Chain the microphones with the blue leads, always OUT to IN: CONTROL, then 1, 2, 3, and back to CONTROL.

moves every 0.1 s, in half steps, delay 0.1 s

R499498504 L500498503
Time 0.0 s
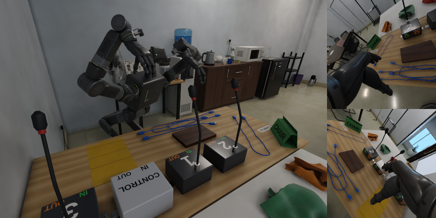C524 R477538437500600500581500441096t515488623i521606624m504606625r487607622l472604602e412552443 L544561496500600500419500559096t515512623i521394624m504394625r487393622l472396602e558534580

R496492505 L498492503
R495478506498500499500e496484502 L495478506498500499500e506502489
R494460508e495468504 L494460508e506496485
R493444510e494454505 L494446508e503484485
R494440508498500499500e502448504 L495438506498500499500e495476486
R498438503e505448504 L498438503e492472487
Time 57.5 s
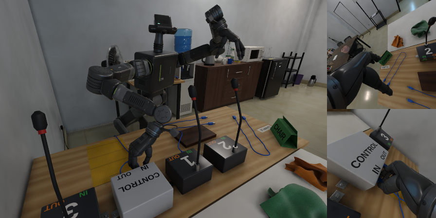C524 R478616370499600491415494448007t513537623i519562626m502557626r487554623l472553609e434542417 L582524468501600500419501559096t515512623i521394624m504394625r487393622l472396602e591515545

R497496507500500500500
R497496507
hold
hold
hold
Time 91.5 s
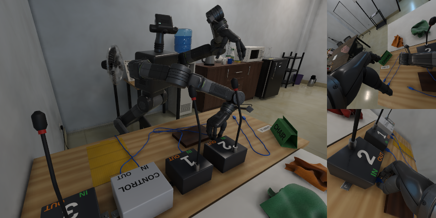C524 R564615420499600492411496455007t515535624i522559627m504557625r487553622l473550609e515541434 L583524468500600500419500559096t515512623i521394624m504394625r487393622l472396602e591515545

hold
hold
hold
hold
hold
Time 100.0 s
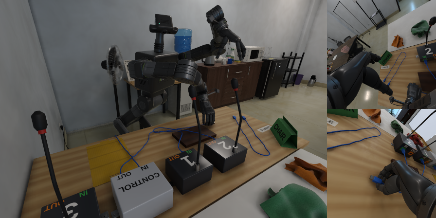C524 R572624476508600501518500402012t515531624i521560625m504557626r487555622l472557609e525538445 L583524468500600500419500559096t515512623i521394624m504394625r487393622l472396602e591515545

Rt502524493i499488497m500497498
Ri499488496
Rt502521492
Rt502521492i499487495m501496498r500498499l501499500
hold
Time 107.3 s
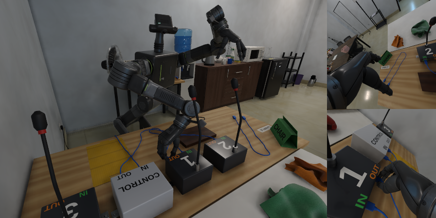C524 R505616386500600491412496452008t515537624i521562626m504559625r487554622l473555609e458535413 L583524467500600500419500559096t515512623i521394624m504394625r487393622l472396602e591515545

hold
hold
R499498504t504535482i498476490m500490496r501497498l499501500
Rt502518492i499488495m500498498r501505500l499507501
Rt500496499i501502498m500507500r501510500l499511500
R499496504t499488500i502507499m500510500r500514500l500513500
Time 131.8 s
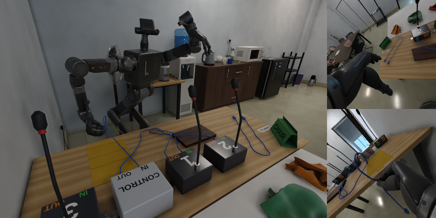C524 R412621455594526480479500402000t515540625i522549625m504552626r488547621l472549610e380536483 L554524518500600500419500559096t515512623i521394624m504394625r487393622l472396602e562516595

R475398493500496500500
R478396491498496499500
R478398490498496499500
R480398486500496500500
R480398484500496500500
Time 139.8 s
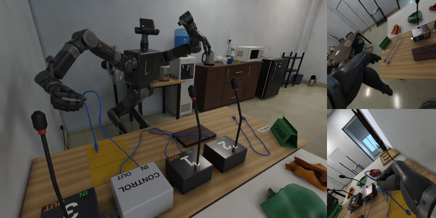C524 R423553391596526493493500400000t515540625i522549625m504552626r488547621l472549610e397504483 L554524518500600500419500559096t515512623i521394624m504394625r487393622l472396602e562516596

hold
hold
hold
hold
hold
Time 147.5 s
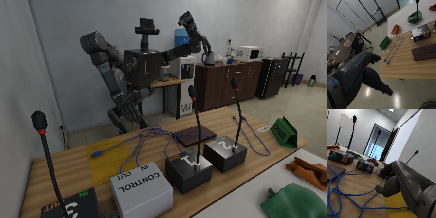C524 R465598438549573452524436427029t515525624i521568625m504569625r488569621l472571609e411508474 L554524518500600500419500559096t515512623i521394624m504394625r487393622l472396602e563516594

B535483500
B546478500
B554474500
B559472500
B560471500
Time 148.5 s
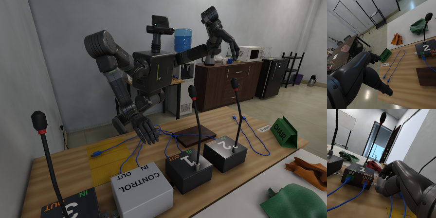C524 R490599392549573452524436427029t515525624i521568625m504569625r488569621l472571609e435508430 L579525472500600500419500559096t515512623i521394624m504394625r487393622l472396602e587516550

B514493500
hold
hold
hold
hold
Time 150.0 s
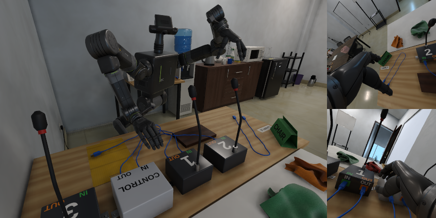C524 R494598385550573454526436427029t515525624i521568625m504569625r488569621l472571609e440507423 L583524465500600500419500559096t515512623i521394624m504394625r487393622l472396602e591516543

R467488507505460508500
R465490508505458508500e513476511
R467492509505458508500e515486506
R467494509503458508500e513496501
R467496507503458508500e510502495
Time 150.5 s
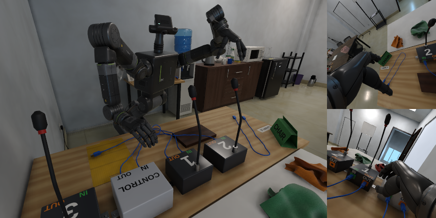C524 R486596387558578474551441438029t515525624i521568625m504569625r488569621l472571609e442500427 L583524466500600500419500559096t515512623i521394624m504394625r487393622l472396602e591516543

R467496509503458508500e509508493
R467496509503458510500e510510491
R467498509503458510500e509516488
R469498507501458509500e508518486
R469498507501458509500e506522485
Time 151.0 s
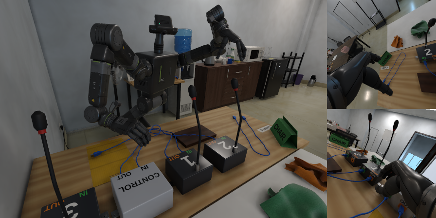C524 R478596389556583499576448461029t515525624i521568625m504569625r488569621l472571609e445502425 L583524465500600500419500559096t515512623i521394624m504394625r487393622l472396602e591516543

R470498510499458508500e504524484
R469500509499458508500e504526484
R470500510499458508500e504526484
R469502507499458508500e504526484
R471500508499458508500e506526485
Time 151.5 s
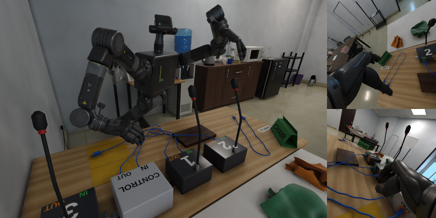C524 R471597391549586515587453487029t515525624i521568625m504569625r488569621l472571609e446506422 L583524465500600500419500559096t515512623i521394624m504394625r487393622l472396602e591516543

R470500510497458507500
R470502510496458509500
R470502510495456509500
R470502510495458507500
R470504510495458507500e511524487
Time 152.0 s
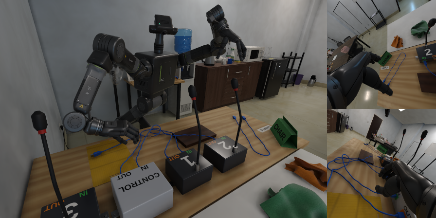C524 R462598394533590529589460523029t515525624i521568625m504569625r488569621l472571609e447512419 L583524465500600500419500559096t515512623i521394624m504394625r487393622l472396602e591516543

R472504511495458507500e517520489
R472504511493458506500e519518490
R472504513493458506500
R472504513493458506500
R472504513493458506500
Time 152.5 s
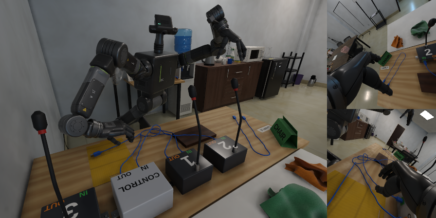C524 R455600396517593533577466554029t515525624i521568625m504569625r488569621l472571609e451515417 L583524465500600500419500559096t515512623i521394624m504394625r487393622l472396602e591516543

R472504511492458505500
R472504513492458505500
R472506513492458503500
R472506513492458503500
R472506513490458503500e503490503
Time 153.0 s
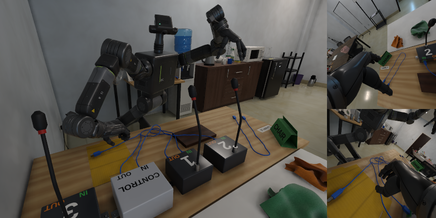C524 R448602398504595531558473577029t515525624i521568625m504569625r488569621l472571609e455515417 L583524466500600500419500559096t515512623i521394624m504394625r487393622l472396602e591516543

R472506513490458503500
R471508514491458501500
R471508514491458501500
R471508514491458501500
R472508513492458499500
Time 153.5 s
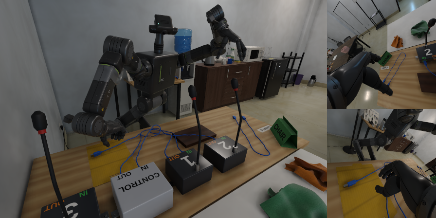C524 R441604400493597523528480594029t515525624i521568625m504569625r488569621l472571609e457512418 L583524466500600500419500559096t515512623i521394624m504394625r487393622l472396602e591516543

R469510514492458499500
R469510514492458499500e495482509
R472512513490458498500e493478512
R473512513491458496500e494480510
R472512513493458497500e487480512
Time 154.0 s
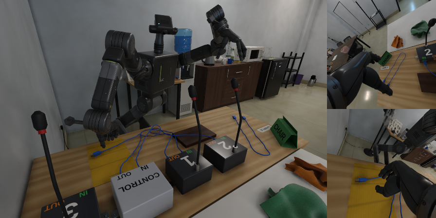C524 R433607402488598513493486599029t515525624i521568625m504569625r488569621l472571609e458507420 L583524465500600500419500559096t515512623i521394624m504394625r487393622l472396602e591516543

R472512513493458497500e479482511
R473516513493458497500e486484509
R474518511491458495500e499486508
R474518511491458495500
R475520510493458495500
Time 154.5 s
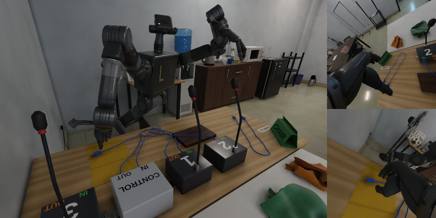C524 R427612404488599502459494591029t515525624i521568625m504569625r488569621l472571609e455502423 L582524465500600500419500559096t515512623i521394624m504394625r487393622l472396602e591516543

R479520509493462495500
R484520509496466494500
R491512507497478497500
R496504505
hold
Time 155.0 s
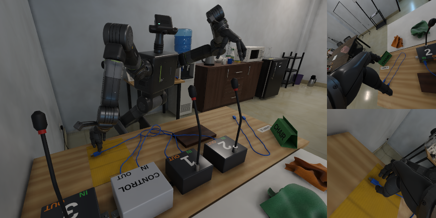C524 R423617405494600495434500575029t515525624i521568625m504569625r488569621l472571609e456501424 L583524466500600500419500559096t515512623i521394624m504394625r487393622l472396602e591516543

R499498502500500500500
hold
R500502504500502500500
R500512506500506500500
R500520506500510500500
R500526504500512500500
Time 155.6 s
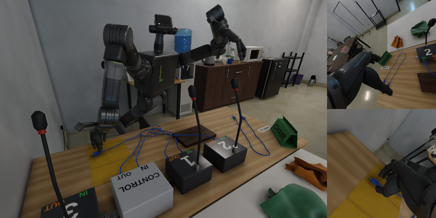C524 R423619406493600495435500576029t515525624i521568625m504569625r488569621l472571609e456501423 L583524466500600500419500559096t515512623i521394624m504394625r487393622l472396602e591516543

R501522503t500505500i500495500m500496500r500496500l500495500
R501518503498504499500
R499510502i500495500m500496500r500496500l500495500
Rt500504500i500495500m500496500r500496500l500495500
R499498502500500500500i500495500m500496500r500496500l500495500
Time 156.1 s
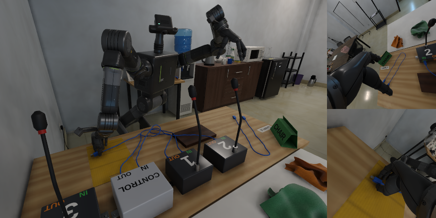C524 R423624406493600495439500579019t515530624i521563626m504565625r488565621l472566609e455506421 L583524465500600500419500559096t515512623i521394624m504394625r487393622l472396602e591516543

Rt500504500i500494500m500496500r500496500l501495500
Rt500504500i500494500m500496500r500496500l501495500
Rt500499500i500499499m500496500r500496500l500495500
Ri500500499m500496500r500495500l500495500
Rm500496500r500495500l500495500
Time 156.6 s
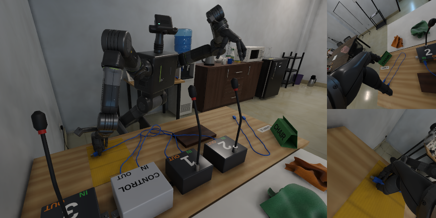C524 R423624406493600495439500579012t515531625i521558625m504558625r488557621l472557609e454506421 L583524465500600500419500559096t515512623i521394624m504394625r487393622l472396602e591516543

Rm500496500r500495500
Rm500495500r500495500
Rt500502500m499500500r500498500l500501500
Rt501510498i500496499m500500499l500501500
R501498503t501518495i499492497m500497498l500499500
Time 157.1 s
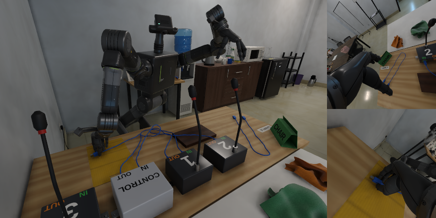C524 R423623406493600495439500579011t515531625i521558625m504555625r488552622l472554609e454506421 L583524466500600500419500559096t515512623i521394624m504394625r487393622l472396602e591516543

R501492503495500496500t502522492i499489496m501494497r500499500l500499500
R499484504488502491500t502520493
R499482504479502483500
R498484506474502479500m500494498
R499488504469500475500
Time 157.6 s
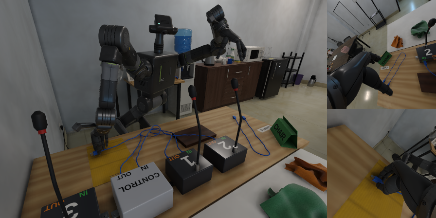C524 R423621406500599486440512579008t515534624i521558625m504556625r487552622l472553609e452502423 L583524465500600500419500559096t515512623i521394624m504394625r487393622l472396602e591516543

R499488502469500475500
R502490501469502475500
R502492501471502476500
R502494501469502475500
R502496501469502475500
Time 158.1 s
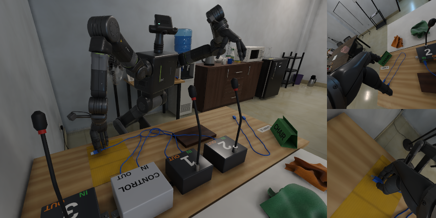C524 R424619404520590461446543573008t515534624i521558625m504555625r487552622l472553609e440494432 L583524466500600500419500559096t515512623i521394624m504394625r487393622l472396602e591516543

R503498499468502477500
R503500497468502477500
R503502497468500477500
R503504497468500477500
R503508499468500477500
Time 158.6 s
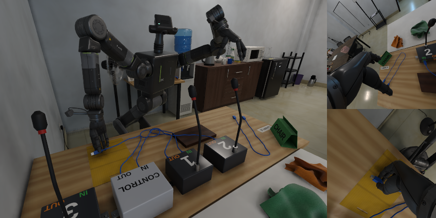C524 R425619403535571440458570558008t515534624i521558625m504555625r487552622l472553609e424493441 L583524466500600500419500559096t515512623i521394624m504394625r487393622l472396602e591516543

R502510501469502480500
R504514501476502484500
R504512501487502491500t502520493r500498500l500499500
R504504501495500496500t501514495i500493497m500498498r500502500l499503501
R502496501t500502499i500502500m500506500r500509500l498510501
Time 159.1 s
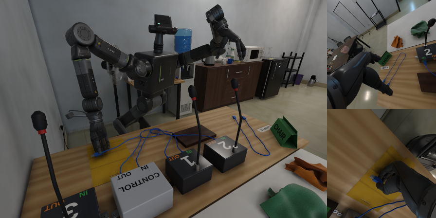C524 R426621402543553427469585544007t516534624i521558625m504554625r487551622l472553609e408500448 L582524466500600500419500559096t515512623i521394624m504394625r487393622l472396602e591516543

R502496501t499494500i500507500m500511500r500515500l500514500
R501496503t499499500i500502500m500506500r500507500l501506499
R499492502505500504500t499494501i500506500m500511501r500507500l501507499
R499486502512500509500t500494500i500506500m500515501r500507500l501507500
R500482500520500514500t500494500m500515501r500506500
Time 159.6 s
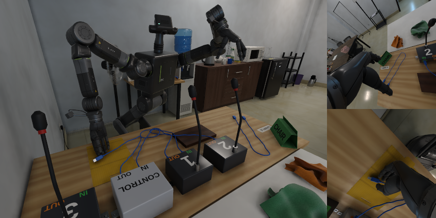C524 R426619402542556429468583546022t515528624i521566625m504563624r487567622l472569609e410498448 L582524466500600500419500559096t515512623i521394624m504394625r487393622l472396602e591516543

R503482499529500520500m501513501
R505484498534498524500
R506486496535498526500m500501501
R505488498533498526500m499495500
R503488497533498526500m499494500
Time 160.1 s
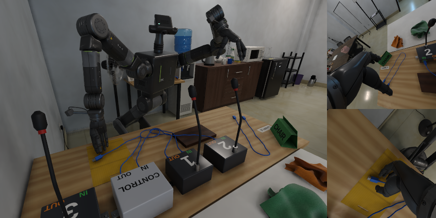C524 R426617402531577445455563563032t515525624i521569625m504575625r487570622l473571609e426492440 L582524466501600500419500559096t515512623i521394624m504394625r487393622l472396602e591516543

R504486495533498526500m500495500
R506486496533500526500
R506490496531500525500e567516466
R507494494533500526500
R507498494533498526500
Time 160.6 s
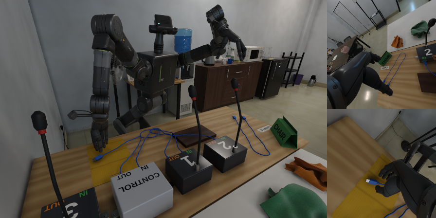C524 R426616401513594469444533576029t515525624i521569625m504569625r487570622l473571609e444492432 L583524466501600500419500559096t515512623i521394624m504394625r487393622l472396602e591516543

R507500494531498525500
R506502496529498524500
R504502495526500521500
R503502499518500514500
hold
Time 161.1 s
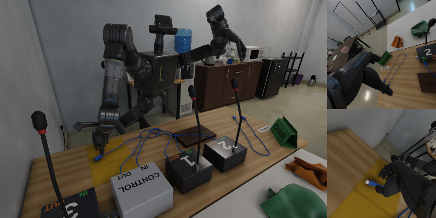C524 R427617400494600493440502580029t515525624i521569625m504569625r487570622l473571609e456501424 L583524465500600500419500559096t515512623i521394624m504394625r487393622l472396602e591516543

hold
hold
R499496502
hold
hold
R498498499
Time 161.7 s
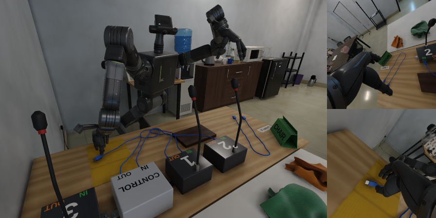C524 R427617400493600495440500580029t515525624i521569625m504569625r487570622l473571609e457503422 L583524465500600500419500559096t515512623i521394624m504394625r487393622l472396602e591516543

hold
hold
hold
R502496494508492507500e507512492
R504496489516486515500e508526484
R507506488523480519500e522542476
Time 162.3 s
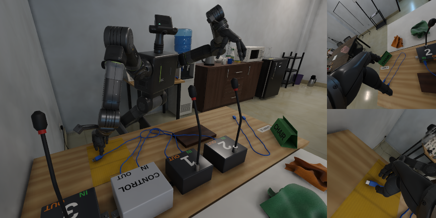C524 R427617400492600496439498579029t515525624i521569625m504569625r487570622l473571609e457503422 L583524466500600500419500559096t515512623i521394624m504394625r487393622l472396602e591516543

R505516491523480519500e519552473
R503524497522480521500e516556474
R503522499518482520500e504552478
R502520501510488512500e495538485
R499516502e488524491
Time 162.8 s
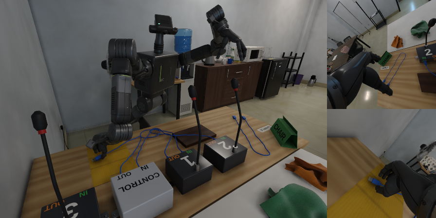C524 R428621398475596511430474566029t515525624i521569625m504569625r487570622l473571609e460515416 L583524465500600500419500559096t515512623i521394624m504394625r487393622l472396602e591516543

R499510502e489512496
hold
Rt500503500i500496500m500495500r500494500l500495500
hold
Ri500496500m500495500r500494500l500495500
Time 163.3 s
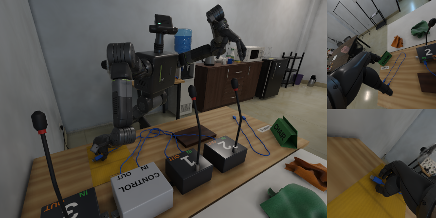C524 R428622397473596512428472564024t515528624i521567625m504566626r487567622l473569610e459517415 L583524466500600500419500559096t515512623i521394624m504394625r487393622l472396602e591516543

Rt500502501i500495500m500495500r500494500l500495500
Rm500495500r500494500l500494500
Rt500502501i500495500m500494500r500494499l500494500
Rt500504500i500495500m500494500r500494499l500494500
Rt500501500i500499500m500499499
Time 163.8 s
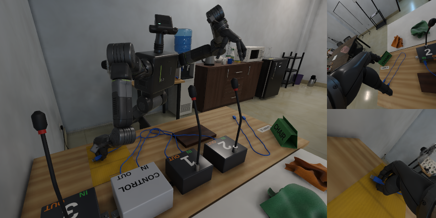C524 R428623397473596512428472564014t515531624i521561625m504560626r487558622l473561610e459517415 L583524466500600500419500559096t515512623i521394624m504394625r487393622l472396602e591516543

Rt500508497i499497498m500498498r500498500
Rt501515495i499493497m500496497
Rt501520493i499489496m500493497r500499500l500498500
hold
hold
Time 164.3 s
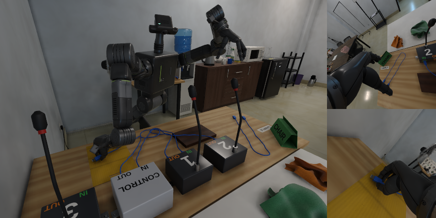C524 R428623398473596512428472564010t516534623i521561625m504558625r487554621l472556610e459517415 L583524465500600500419500559096t515512623i521394624m504394625r487393622l472396602e591516543

R499500504
hold
hold
hold
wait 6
R499496504
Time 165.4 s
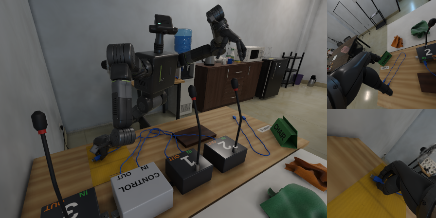C524 R428623398473596512429472564009t516535623i521561625m503558625r487554622l472555610e459518415 L583524466500600500419500559096t515512623i521394624m504394625r487393622l472396602e591516543

R497484501500498500500
R496468499498492499500
R492454488497482497500t501511497i500491498m501495499
R488450482496470494500
R481452471497462492500m501495498r500498500l500499500
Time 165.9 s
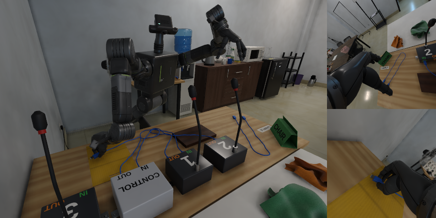C524 R426618396474596509424473559010t516534624i521561626m504558626r487554622l472555610e459513417 L583524465500600500419500559096t515512623i521394624m504394625r487393622l472396602e591516543

R476458463497460492500t501513496i499490497m500494498e479460522
R473468453497460492500e463472518
R472478451497460492500e462480515
R473484449497460492500
R473486449497460492500
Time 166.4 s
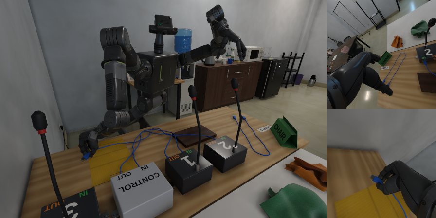C524 R420610384480598498406481528010t516534624i521560626m503557626r487553622l472554610e452503423 L582524465500600500419500559096t515512623i521394624m504394625r487393622l472396602e591516543

R476490446497460490500t501515495r500498500l500499500
R476494446499460491500t501514496i500490497
R477498444499460491500
R479498443499460491500t501516495i500489496m501494497
R482500442499460491500t501514496i499490497
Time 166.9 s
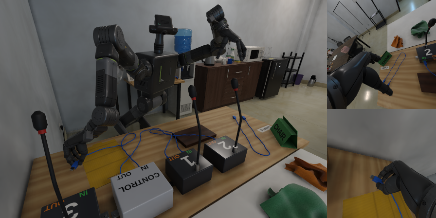C524 R415609370490599492401489495009t516534624i521560626m503557626r487552622l472553610e445503424 L583524465500600500419500559096t515512623i521394624m504394625r487393622l472396602e591516543

R482502442499460491500t501516495i499489496
R484506442501458492500t501519494i499488496m501494497
R488508442502458490500t501520493i499487495m501493497
R492510443504460491500
R497510441501464492500t501517494i499488496l500499500
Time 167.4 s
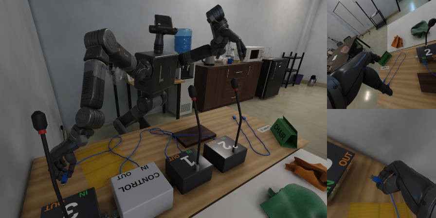C524 R412611355500600493407497462009t516534624i521560626m504557626r487552622l472553610e436507424 L583524465500600500419500559096t515512623i521394624m504394625r487393622l472396602e591516543

R503514443502472494500t501519493i500487496
R509514448500482496500t501518494i500488496
R512512458t500515495i499489496m500494497r501498499
R510508468
R508504484
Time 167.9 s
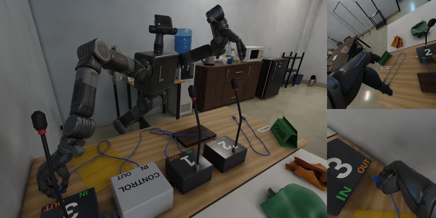C524 R414615343504600494414501450009t516534624i521560626m504556626r488552622l472552610e431517421 L583524465500600500419500559096t515512623i521394624m504394625r487393622l472396602e591516543

R504500495
hold
hold
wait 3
R500498506
hold
